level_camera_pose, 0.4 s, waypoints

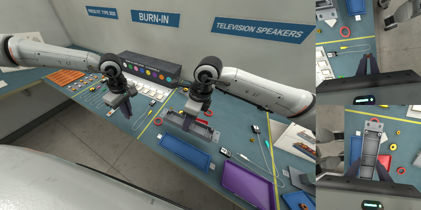R 135 406 260, 0 100 0, 52 0 85, 57. L -146 419 315, 0 100 0, -50 0 -86, 11. Base. Camera 532, 0 74 67, 100 0 0
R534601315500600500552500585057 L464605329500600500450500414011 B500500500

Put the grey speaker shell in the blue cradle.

R532612302500600500552500585049 L464605329500600500449500414008
